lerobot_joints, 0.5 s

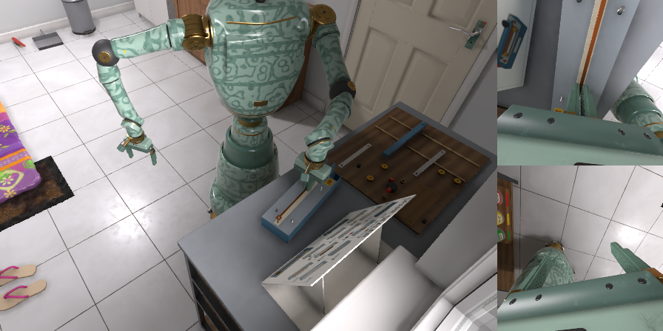R joints -24 85 -50 98 43 -17 88, 103 -523 682, 0 0 -100, -56 -83 0, 110. L joints 71 3 -63 54 94 -115 27, 574 53 896, -1 0 -100, -82 -58 0, 5. Torso joints 345. Base. Camera 1238 -353 1798, -65 19 -73, 24 97 3
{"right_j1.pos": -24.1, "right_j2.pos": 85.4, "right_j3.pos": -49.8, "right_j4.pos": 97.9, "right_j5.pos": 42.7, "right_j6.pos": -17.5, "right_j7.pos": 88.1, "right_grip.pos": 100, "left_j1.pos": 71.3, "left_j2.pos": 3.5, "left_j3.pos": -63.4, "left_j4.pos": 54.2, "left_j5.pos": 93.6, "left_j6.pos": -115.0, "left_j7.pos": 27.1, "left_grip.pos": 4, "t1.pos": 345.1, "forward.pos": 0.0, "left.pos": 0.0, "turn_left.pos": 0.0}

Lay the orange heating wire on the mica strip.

{"right_j1.pos": -24.1, "right_j2.pos": 85.4, "right_j3.pos": -49.8, "right_j4.pos": 97.8, "right_j5.pos": 42.6, "right_j6.pos": -17.4, "right_j7.pos": 88.1, "right_grip.pos": 100, "left_j1.pos": 70.8, "left_j2.pos": 3.3, "left_j3.pos": -63.6, "left_j4.pos": 53.7, "left_j5.pos": 92.2, "left_j6.pos": -113.4, "left_j7.pos": 26.3, "left_grip.pos": 0, "t1.pos": 345.1, "forward.pos": 0.1, "left.pos": 0.0, "turn_left.pos": 0.0}
